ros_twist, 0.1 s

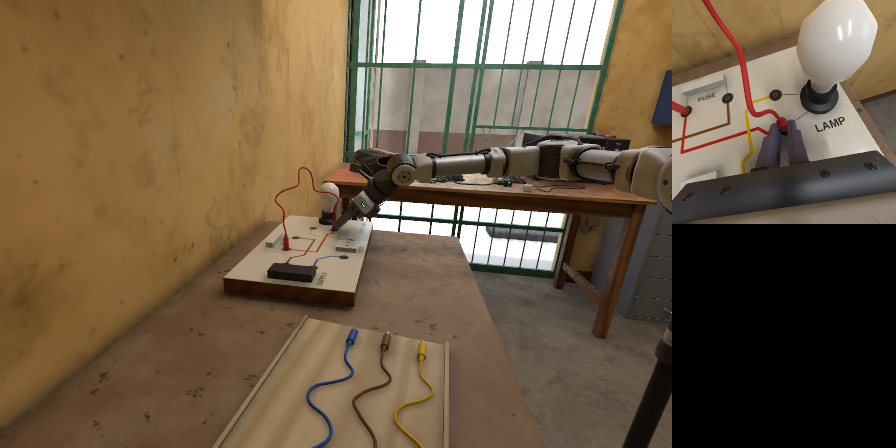R 864 -270 58, 71 -1 -71, 1 -100 1, 11. Base. Camera 610 628 360, 27 -91 -31, -96 -29 3

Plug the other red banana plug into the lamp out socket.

twist: {linear: {x: 0.004, y: 0.003, z: -0.001}, angular: {x: 0.00, y: 0.00, z: 0.00}}
gripper: {position: 0.000}
cmd_vel: {linear: {x: 0.000, y: 0.000}, angular: {z: 0.00}}
